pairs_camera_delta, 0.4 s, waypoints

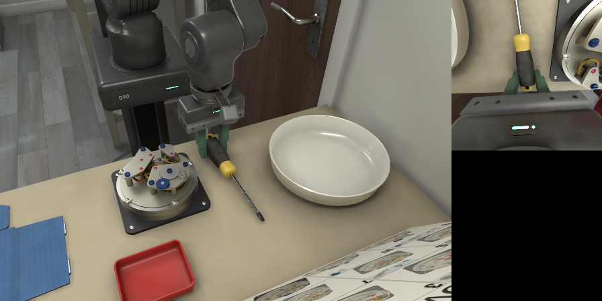R -26 -5 689, 0 73 69, -90 30 -32, 32. Camera 485, 1 -73 -69

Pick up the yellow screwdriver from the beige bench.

position x=+0 y=-4 z=-4 rotation rx=-0.1 ry=-0.1 rz=+0.1 grip=-32
